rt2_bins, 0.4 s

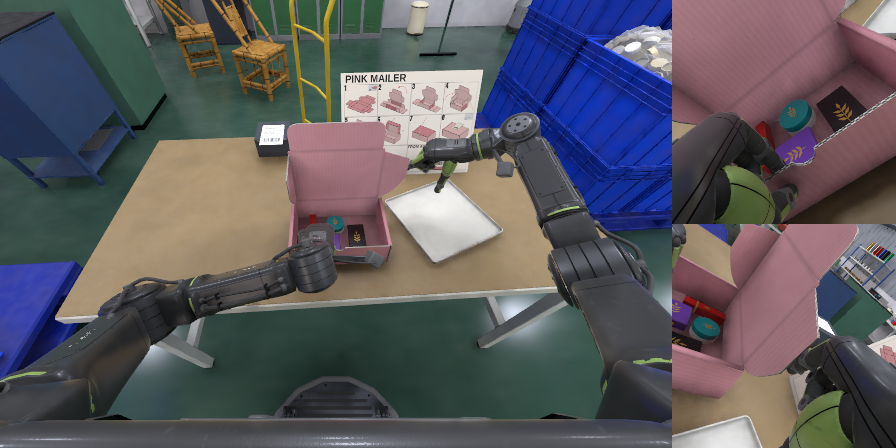R 597 -216 935, 9 31 -95, 30 90 32, 65, tips 15 -8 124, 15 101 125, 7 43 74, -10 40 66, -21 39 59. L 425 21 853, 15 -1 -99, -99 -4 -15, 0, tips 15 -43 120, 17 -53 122, 7 -45 63, -10 -42 56, -22 -42 51. Base. Head 0 52. Camera 93 -1 1394, 62 0 -79, 0 -100 0

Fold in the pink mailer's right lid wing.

0 94 135 129 128 141 98 85 128 128 128 128 128 128 128 128 128 128 128 128 128 128 128 128 128 128 128 128 128 255 128 128 128 128 128 128 128 128 128 128 128 128 128 128 128 128 128 128 128 128
